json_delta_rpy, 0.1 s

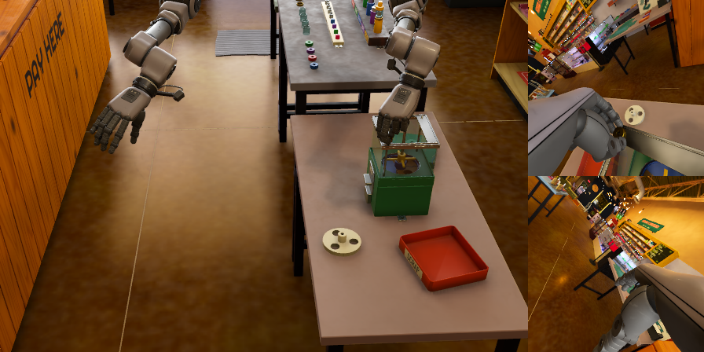R 685 -275 283, 31 -29 -90, 92 -15 37, 96, tips 15 -12 123, 26 105 124, 5 106 125, -16 106 122, -40 102 103. L 467 369 255, -1 0 -100, -89 46 1, 14, tips 15 -32 123, 22 -62 125, 5 -61 125, -12 -43 55, -28 -40 51. Base. Camera 1967 384 1179, -79 -18 -58, -22 98 -1

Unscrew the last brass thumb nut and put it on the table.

{"left": {"position": {"x": 0.5, "y": 0.1, "z": -0.4}, "rotation": {"roll": -0.1, "pitch": -0.1, "yaw": 11.6}, "grip": 0.00}}
